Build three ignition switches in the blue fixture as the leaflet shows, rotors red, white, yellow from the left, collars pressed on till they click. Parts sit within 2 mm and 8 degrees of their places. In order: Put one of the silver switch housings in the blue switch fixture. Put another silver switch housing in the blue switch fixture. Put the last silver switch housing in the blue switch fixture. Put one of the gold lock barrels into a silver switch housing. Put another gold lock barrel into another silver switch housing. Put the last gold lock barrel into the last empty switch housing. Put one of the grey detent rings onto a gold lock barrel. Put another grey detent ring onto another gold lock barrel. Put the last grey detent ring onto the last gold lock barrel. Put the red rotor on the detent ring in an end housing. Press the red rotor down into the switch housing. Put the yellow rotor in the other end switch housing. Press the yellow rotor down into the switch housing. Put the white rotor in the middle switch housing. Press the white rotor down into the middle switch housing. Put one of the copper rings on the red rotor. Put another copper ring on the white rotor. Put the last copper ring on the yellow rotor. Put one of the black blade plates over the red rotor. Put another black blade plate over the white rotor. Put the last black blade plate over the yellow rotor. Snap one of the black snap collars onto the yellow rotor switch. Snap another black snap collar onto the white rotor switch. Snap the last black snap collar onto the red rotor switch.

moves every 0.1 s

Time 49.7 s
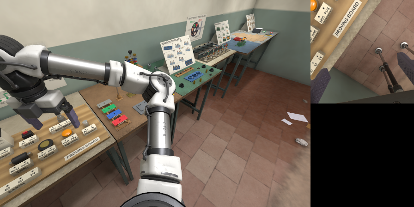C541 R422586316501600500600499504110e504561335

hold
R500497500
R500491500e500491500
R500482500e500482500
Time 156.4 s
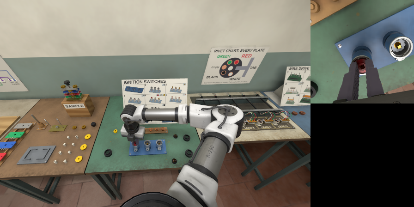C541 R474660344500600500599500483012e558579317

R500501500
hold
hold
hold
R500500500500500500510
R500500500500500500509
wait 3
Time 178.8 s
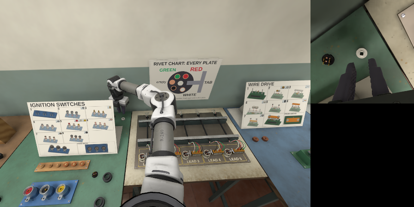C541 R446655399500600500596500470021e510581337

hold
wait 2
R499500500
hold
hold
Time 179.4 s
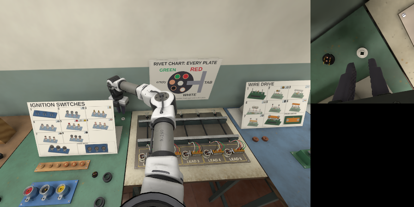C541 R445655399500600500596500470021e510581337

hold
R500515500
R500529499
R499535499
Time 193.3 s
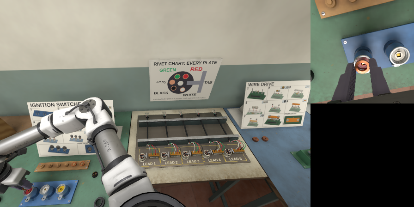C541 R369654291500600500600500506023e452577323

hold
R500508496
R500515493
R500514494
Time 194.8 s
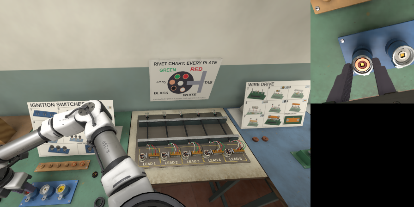C541 R369659289500600500600500506033e451580322

hold
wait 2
R505493505
R512487512500500500497
R522488522
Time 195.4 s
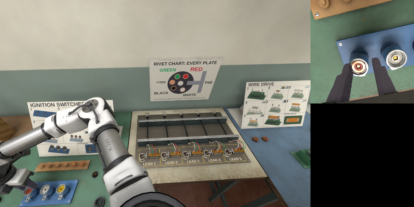C541 R371656291500600500600500506033e453578324

R530495531
R536500538
R539501541
R540500541
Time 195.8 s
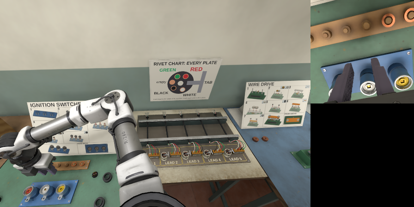C541 R387655307500600500600500506030e469576332

R539500539
R532500533
R524501524
R513500513
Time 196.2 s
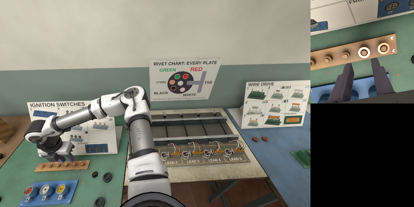C541 R398655319500600500600500506030e484575336

hold
R500500500
hold
hold
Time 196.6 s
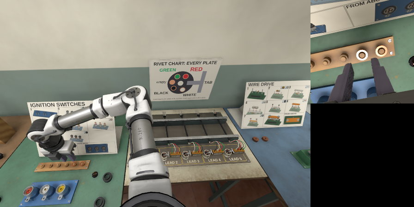C541 R399655320500600500600500506030e486575336

R499514500
R499526500
R500531500
R500525501
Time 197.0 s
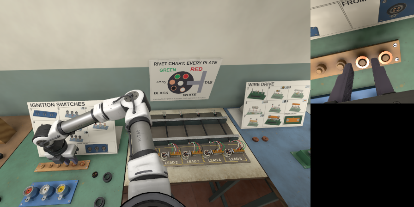C541 R399664320500600500600500506030e484579336

R500515500
R500506500
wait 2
R500500500500500500487
hold
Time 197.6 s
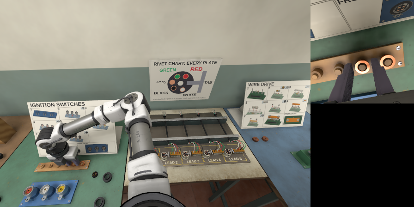C541 R399667320500600500600500506030e484581336

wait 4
R500500500500500500492
hold
hold
R500495500
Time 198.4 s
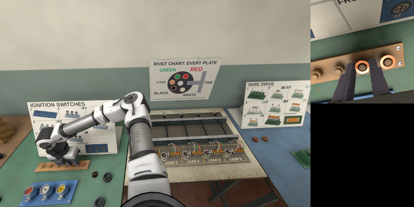C541 R399667320500600500600500506023e484581336

R500488499
R498477495
R495471489e497488499
R487474475
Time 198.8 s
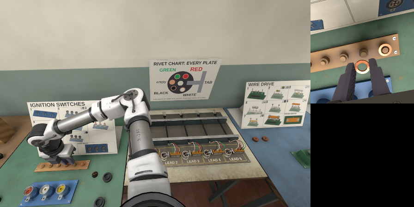C541 R397658317500600500600500506023e484577336

R481483462
R477491453
R476495451
R480498458
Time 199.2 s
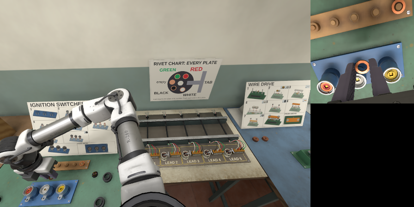C541 R388654298500600500600500506023e472575332

R485499469
R492500484
R497500494
hold
hold
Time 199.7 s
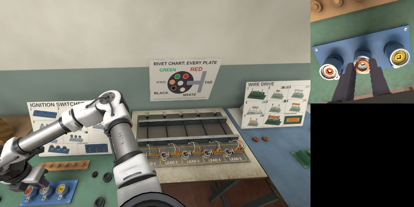C541 R385654292500600500600500506023e466575330

R499507496
R499514493
R499513494
R500507498
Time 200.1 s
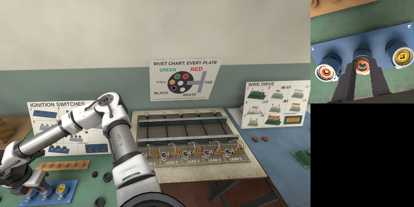C541 R385658291500600500600500506023e464577330

hold
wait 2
R500500500500500500510
hold
hold
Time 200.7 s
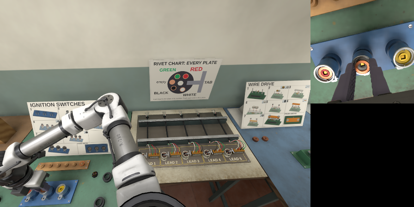C541 R385658290500600500600500506023e464578330

hold
hold
hold
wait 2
R503493504
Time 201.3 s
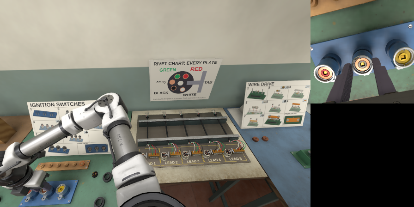C541 R385658290500600500600500506033e464578330

R508488511500500500497
R517490521
R524496530
R529499537
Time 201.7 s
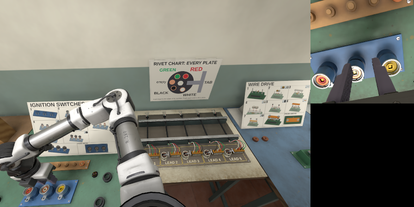C541 R390655296500600500600500506033e472575333

R531500540
R532500541
R531500539
R526500532
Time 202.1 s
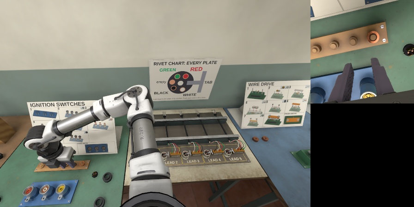C541 R404655314500600500600500506030e489574336

R519501523
R510501513
hold
hold
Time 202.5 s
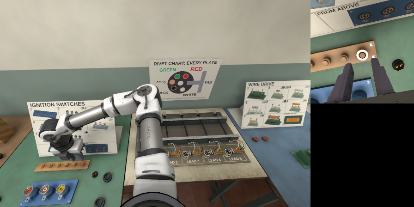C541 R409655320500600500600500506030e495573337

hold
R500513500
R500526500
R500531500
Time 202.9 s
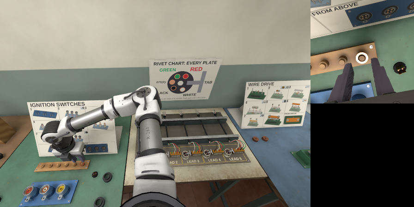C541 R409660320500600500600500506030e494576337

R500525500
R500514500
R500506500
R499501500
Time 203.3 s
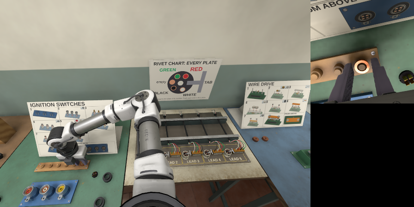C541 R409667320500600500600500506030e493580337

hold
R500500500500500500487
hold
hold
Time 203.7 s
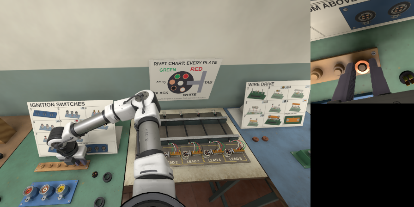C541 R409667320500600500600500506023e493580337

hold
hold
R500500500500500500492
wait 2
R500495500
R500488499
R499478496
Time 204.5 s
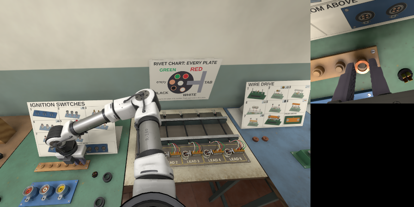C541 R409664320500600500600500506023e494579337

R497473490
R494475476
R490482463
R488490452
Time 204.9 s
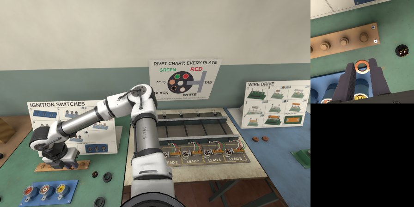C541 R406655309500600500600500506023e491573336

R487495450
R489498457
R492499469
R496499483
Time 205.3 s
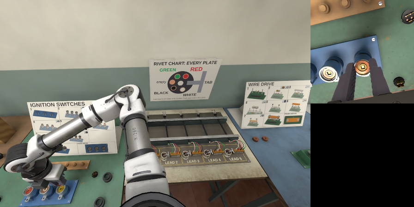C541 R402654294500600500600500506023e480573335

hold
hold
hold
R499507496
R499514492
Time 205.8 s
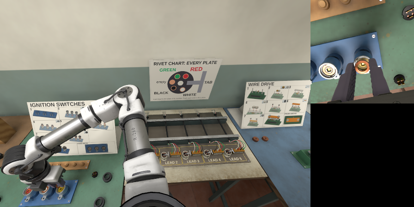C541 R402654293500600500600500506023e479573334

R500513493
R500507498
hold
hold
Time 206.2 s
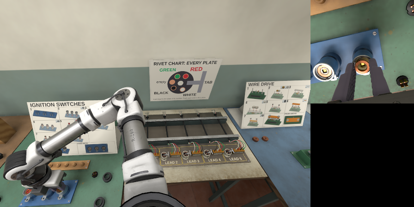C541 R402658291500600500600500506023e478575334

hold
R501500500
R501500500500500500510
hold
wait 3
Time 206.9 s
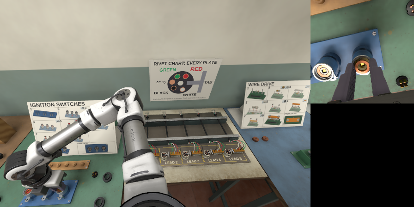C541 R402658291500600500600500506023e478575334

hold
hold
hold
R503494497500506500500
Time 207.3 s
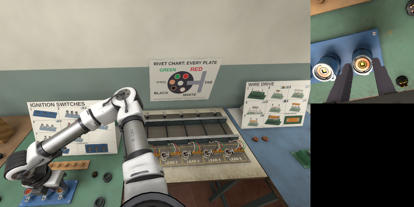C541 R402658291500600500600500506033e478575334

R506489493500513500489
R511490488500524500500
R515496484500533500500
R518500481500540500500
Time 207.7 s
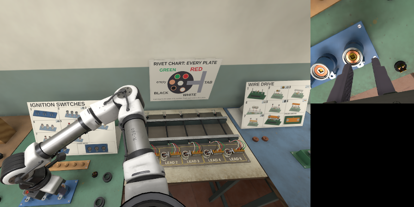C541 R406655286500600500597500476024e479573334

R519500479500543500500
R519500478500544500500
R519500478499544500500
R519501478499544500500
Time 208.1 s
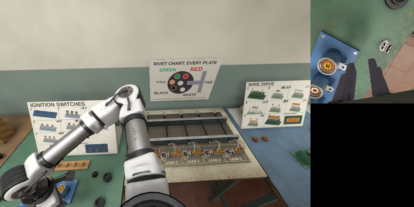C541 R413655278500600500566500425022e480573335

R519501479499543500500
R516500482500536500500
R512500487500527500500e498506499
R506500492500515500500
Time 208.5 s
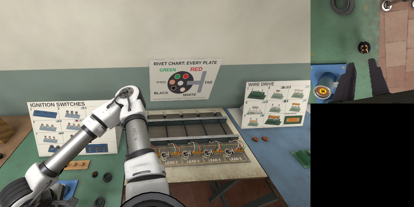C541 R420655271500600500521500402022e480574335

hold
R500500500500501500500
hold
hold
R502511500
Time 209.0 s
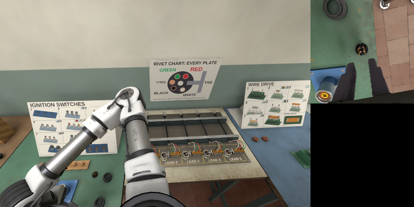C541 R421655270500600500516500401022e480575335

R504522501
R504529501500499500500
R503528501500499500500
R503524500
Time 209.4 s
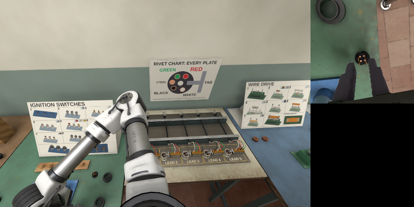C541 R422665270500600500517500401022e480580335

R501518500
R500513500
R500508500
R500505501
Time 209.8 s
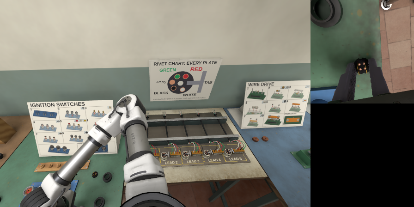C541 R422670270500600500517500401022e479583335

R500506501
R500506501500500500487
hold
hold
hold
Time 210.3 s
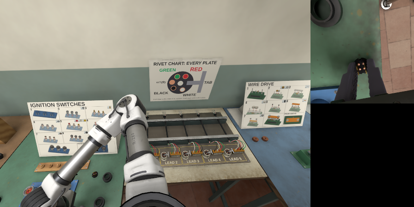C541 R422670270500600500517500401013e479583335

hold
hold
R501506501500500500495
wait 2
R501498501
R500489501
R498475501500498500500
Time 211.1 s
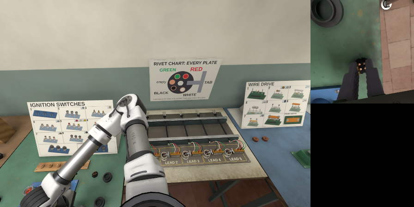C541 R422669270500600500517500401012e480582335

R494465502500495500500
R484465506500487499500
R473472510500479499500
R464483514500472500500
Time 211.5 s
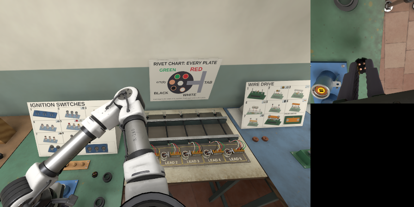C541 R418657272500600500529500404012e478574334

R460493515500469500500
R459498516500468500500
R459499516500468500500
R460499516500468501500
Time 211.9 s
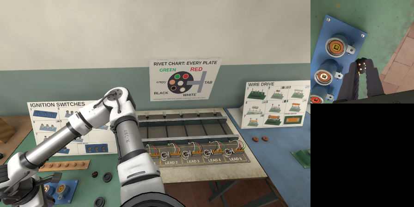C541 R400654279501600500570499429012e470574332

R460499516500468501500
R460499516500468501500
R459499516501468500500
R460499516501468500500
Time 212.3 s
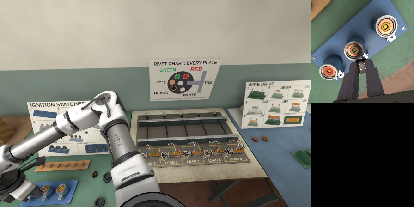C541 R383654286501600500594499466012e461575328

R461498515500469501500
R468499513500475501500
R476499510500481501500
R487500505500489500500
